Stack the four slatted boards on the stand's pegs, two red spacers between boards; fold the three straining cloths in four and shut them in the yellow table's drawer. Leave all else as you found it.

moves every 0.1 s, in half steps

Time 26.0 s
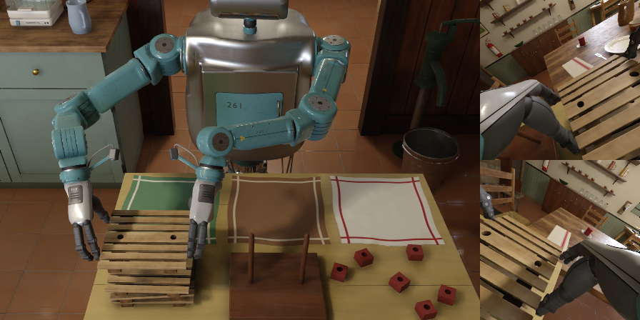C538 R421707440524597500499500400094t517492624i521601626m504601625e388682530 L473707442476597498490500599085t511502625i520404627m504401625e545667506

R507470499 L496470500t504497501i501499500
R510452498 L498450499t505500500
R512438496t504499500 L501436498t505502500i501496499m500499500
R519436495t503499500 L506434496500502500500t505503500i501496499m500500501
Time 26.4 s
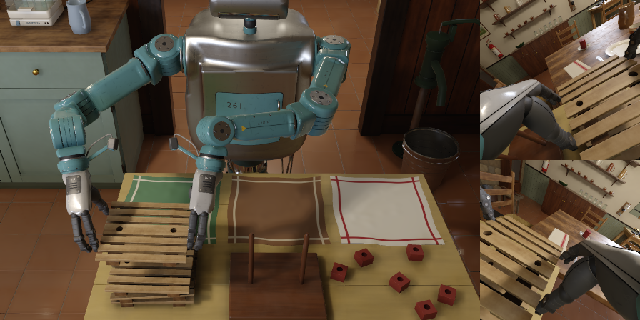C538 R422697440524597500498500400094t518492624i521601626m504601625e389679528 L474698442476597498490500599081t510499626i520404627m504402625e545663506

R526442494 L516440493t505505500m500498500
R546454493t502500500 L535454493t505505500i502495499
R566466493500500500500 L559466494
R584476491 L581476492t505501500i502497499
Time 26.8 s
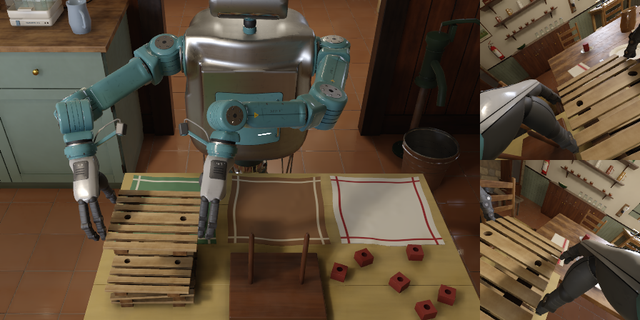C538 R430688438524597500498500400094t517493624i521602625m504601625e394675522 L482688440477597498491500600086t510502625i520403627m504400625e551659504

R594484493500500500500t502499499 L593484491501502503500t505497501i501500500m500503500
R591490494t501499499 L593492491m500502500
R585496494 L590496492t504500500i501499500m500501500
R580500494501502498500t500499500 L587498493t503503499i501498499m500498500
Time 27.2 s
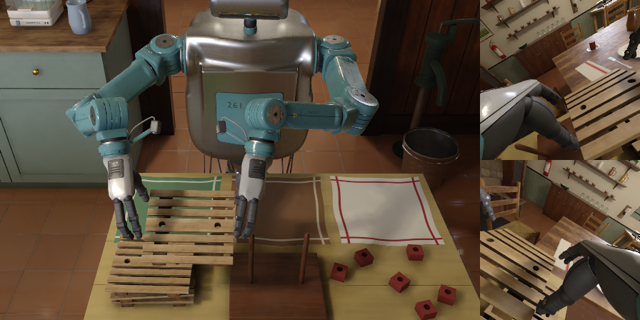C538 R449686437524597500498500400094t517492624i523601626m504601625e403674515 L502686438476597498492500600082t513500626i521403627m504402625e569661503

R578502493i499500500 L588500491500502500500t502509498i500496499m500497500
R500500500500500500500t498500501 L500500500500500500500t501507499
Lt500504499
Ri499500500 Lt500501500
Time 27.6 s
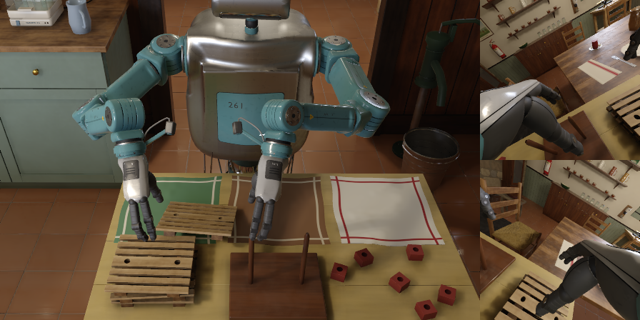C538 R453686436524597500497501400095t516491624i522602626m504601625e406675513 L506685438475597498492500600094t515507624i521399626m504399625e573662504

Rt499501500
hold
hold
R494500515500502500500 L497500514500502500500
